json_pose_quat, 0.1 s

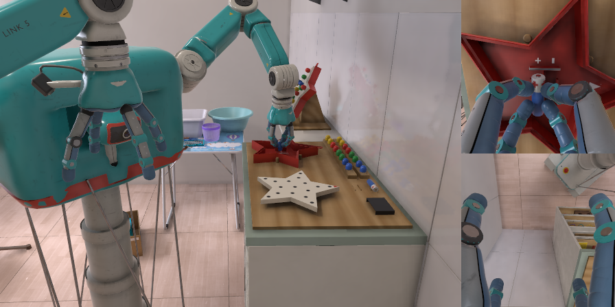R 393 -146 247, 0 0 -100, 1 100 0, 126, tips 0 -73 123, 72 0 123, 0 72 123, -72 0 123. L 198 511 53, -12 13 -98, 4 99 13, 15, tips 0 13 122, 15 0 122, 0 -15 122, -15 0 122. Base. Camera 845 -389 436, -65 68 -36, 73 69 -2
{"right": {"position": [0.393, -0.146, 0.247], "rotation": [0.000, -0.004, -1.000, 0.000], "gripper": 0.126, "thumb": [0.000, -0.073, 0.123], "index": [0.072, 0.000, 0.123], "middle": [0.000, 0.072, 0.123], "ring": [-0.072, 0.000, 0.123]}, "left": {"position": [0.198, 0.511, 0.053], "rotation": [0.063, -0.018, -0.996, -0.065], "gripper": 0.015, "thumb": [0.000, 0.013, 0.122], "index": [0.015, 0.000, 0.122], "middle": [0.000, -0.015, 0.122], "ring": [-0.015, 0.000, 0.122]}, "base": [0.000, 0.000, 0.000]}

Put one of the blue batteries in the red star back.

{"left": {"position": [0.198, 0.511, 0.045], "rotation": [0.063, -0.016, -0.996, -0.065], "gripper": 0.001, "thumb": [0.000, 0.006, 0.118], "index": [0.002, 0.000, 0.115], "middle": [0.000, -0.002, 0.115], "ring": [-0.002, 0.000, 0.115]}}
